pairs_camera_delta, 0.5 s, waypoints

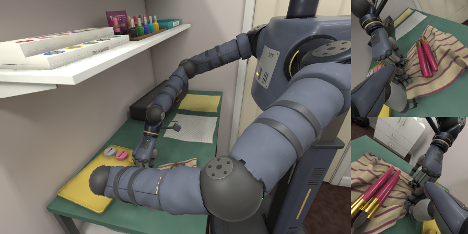R -100 210 732, 5 87 48, -43 46 -78, 0, tips 15 48 121, 22 57 126, 4 50 124, -13 49 122, -27 50 109. L -128 270 642, 6 86 51, -17 51 -84, 36, tips 15 -21 125, 21 -72 125, 4 -73 125, -13 -73 121, -27 -75 109. Base. Camera 1021, -6 -86 -50

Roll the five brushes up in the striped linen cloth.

R: position x=+0 y=-1 z=+3 thumb thumb_x=+3 thumb_y=+17 thumb_z=-9 index index_x=-2 index_y=-17 index_z=-7 middle middle_x=+0 middle_y=-4 middle_z=-2 ring ring_x=+0 ring_y=+0 ring_z=+0 little little_x=+0 little_y=+0 little_z=+0 | L: position x=+1 y=-12 z=-2 rotation rx=-0.4 ry=-0.2 rz=+0.3 grip=+4 thumb thumb_x=+0 thumb_y=+2 thumb_z=+0 index index_x=+0 index_y=-3 index_z=+0 middle middle_x=+0 middle_y=-2 middle_z=+0 ring ring_x=+0 ring_y=-2 ring_z=+0 little little_x=+0 little_y=-2 little_z=+0 | base forward=+0 left=+0 turn_left=+0.0
